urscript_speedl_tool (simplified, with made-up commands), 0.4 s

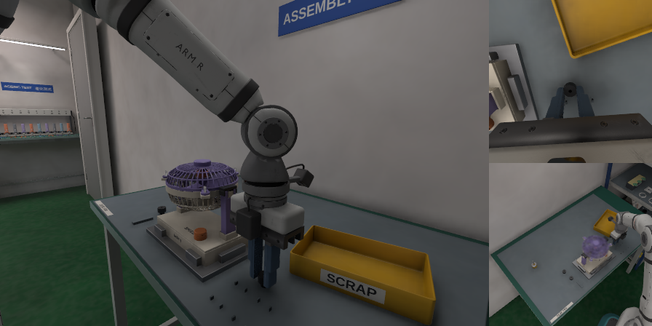R 31 245 341, -1 100 0, 68 0 -74, 20. Base. Camera 275, 0 19 98, 100 -1 0

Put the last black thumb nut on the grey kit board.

speedl(in_tool([0.000, 0.000, 0.000, 0.00, 0.00, 0.00]), a=5)
rq_move(175)
set_base([0.000, 0.000, 0.000])
